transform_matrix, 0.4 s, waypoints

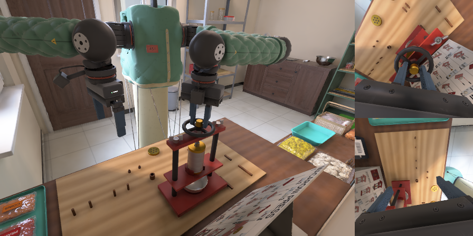R 753 -320 317, 0 0 -100, -92 -40 0, 110. L 801 -68 299, 0 0 -100, 75 66 0, 31. Base. Camera 1212 -306 571, -81 33 -49, 36 93 3
right matrix: 0.396 -0.918 -0.002 0.753 -0.918 -0.396 0.000 -0.320 -0.001 0.002 -1.000 0.317; gripper: 0.110
left matrix: -0.664 0.748 -0.005 0.801 0.748 0.664 0.002 -0.068 0.005 -0.002 -1.000 0.299; gripper: 0.031
base: 0.000 0.000 0.000

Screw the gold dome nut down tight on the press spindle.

right matrix: 0.397 -0.918 -0.003 0.754 -0.918 -0.397 0.001 -0.320 -0.002 0.002 -1.000 0.316
left matrix: -0.805 0.594 -0.003 0.802 0.594 0.805 0.003 -0.068 0.004 0.001 -1.000 0.299
